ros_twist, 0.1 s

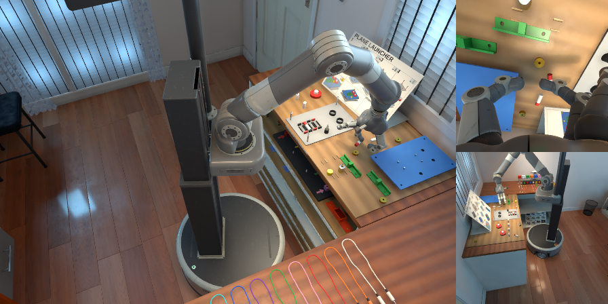R 599 103 882, 0 0 -100, -51 86 0, 26, tips 0 -26 158, 30 124 157, 0 24 160, -30 119 162. Base. Camera 85 -848 1955, -5 65 -76, 100 1 -5

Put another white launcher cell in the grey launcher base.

twist: {linear: {x: 0.012, y: 0.196, z: -0.048}, angular: {x: 0.05, y: -0.03, z: 0.55}}
gripper: {position: 0.026}
thumb: {thumb_x: 0.000, thumb_y: 0.000, thumb_z: 0.000}
index: {index_x: 0.000, index_y: 0.000, index_z: 0.000}
middle: {middle_x: 0.000, middle_y: 0.000, middle_z: 0.000}
ring: {ring_x: 0.000, ring_y: 0.000, ring_z: 0.000}
cmd_vel: {linear: {x: 0.000, y: 0.000}, angular: {z: 0.00}}
